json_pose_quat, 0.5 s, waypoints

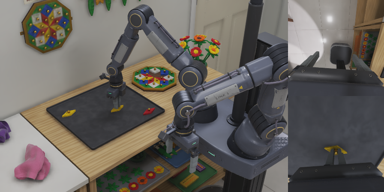R 238 -558 31, 0 0 -100, -91 -41 0, 11. L 423 140 280, 0 0 -100, 0 -100 0, 110. Base. Camera 1110 868 1189, -49 -67 -55, -81 59 0
{"right": {"position": [0.238, -0.558, 0.031], "rotation": [0.000, -0.839, 0.545, 0.003], "gripper": 0.011}, "left": {"position": [0.423, 0.140, 0.280], "rotation": [0.001, -1.000, 0.000, 0.001], "gripper": 0.110}, "base": [0.000, 0.000, 0.000]}

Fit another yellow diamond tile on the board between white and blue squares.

{"right": {"position": [0.214, -0.568, 0.075], "rotation": [-0.002, -0.834, 0.552, 0.000], "gripper": 0.007}, "left": {"rotation": [0.000, -1.000, 0.000, 0.000]}}
